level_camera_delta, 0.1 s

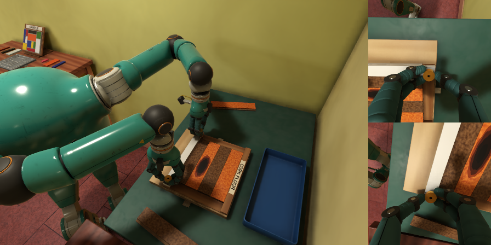R -76 548 350, -1 100 0, 99 1 -16, 15, tips 0 -17 145, 12 16 146, -12 15 146. L 35 549 556, 0 100 0, 50 0 87, 15, tips 0 17 145, 12 -15 146, -12 -15 146. Base. Camera 585, -3 68 74, 100 5 0

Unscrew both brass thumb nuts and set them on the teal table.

R500500500501445501485t500504499i500497499m500499499 L498500500500445500486t500494498i500504499m500503499 B500500500
